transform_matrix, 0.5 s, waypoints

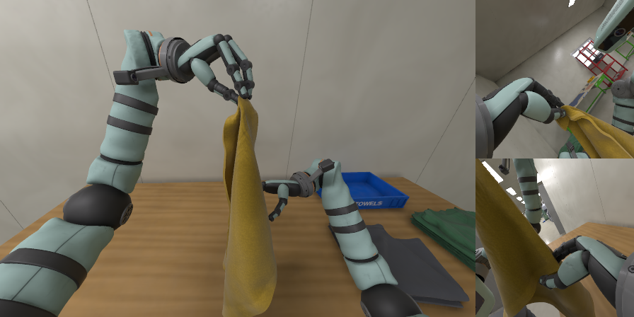R 421 -51 354, -80 53 -30, 55 84 0, 37, tips 13 14 105, 17 64 105, 4 65 105. L 400 -6 594, -31 -64 -71, 31 64 -71, 0, tips 14 -30 105, 19 -42 105, 4 -41 106. Base. Head 0 18. Camera 155 0 606, 91 0 -42, 0 -100 0
right matrix: -0.248 0.550 -0.798 0.421 0.160 0.835 0.526 -0.051 0.955 0.002 -0.295 0.354; gripper: 0.037; thumb: 0.013 0.014 0.105; index: 0.017 0.064 0.105; middle: 0.004 0.065 0.105
left matrix: -0.902 0.306 -0.306 0.400 0.433 0.638 -0.637 -0.006 0.000 -0.707 -0.708 0.594; gripper: 0.000; thumb: 0.014 -0.030 0.105; index: 0.019 -0.042 0.105; middle: 0.004 -0.041 0.106
base: 0.000 0.000 0.000
head: 0.002 0.315

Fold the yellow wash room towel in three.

right matrix: -0.248 0.550 -0.798 0.421 0.160 0.835 0.526 -0.051 0.955 0.002 -0.295 0.355; gripper: 0.021; thumb: 0.013 0.024 0.105; index: 0.017 0.055 0.105; middle: 0.004 0.057 0.105
left matrix: -0.901 0.306 -0.306 0.400 0.433 0.638 -0.637 -0.006 0.000 -0.707 -0.707 0.595; thumb: 0.017 -0.061 0.090; index: 0.014 -0.020 0.093; middle: 0.004 -0.030 0.099
